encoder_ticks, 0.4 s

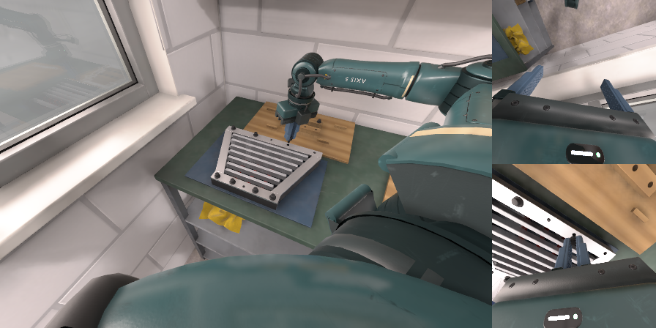R joints 97 82 -102 104 -93 81 38, 412 -443 85, 7 -2 -100, -27 -96 0, 10. L joints 134 48 -108 105 122 -98 55, 398 213 311, 0 0 -100, 0 100 0, 110. Torso joints 394. Base. Head -35 47. Camera 95 -46 472, 56 -39 -73, -57 -82 0
3149,2977,883,3232,988,2972,2480,10,3573,2592,817,3246,3433,937,2673,110,394,0,0,2048,1649,2583

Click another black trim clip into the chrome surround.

3139,2975,880,3228,983,2959,2480,0,3573,2592,817,3246,3433,938,2673,110,394,0,0,2048,1650,2583
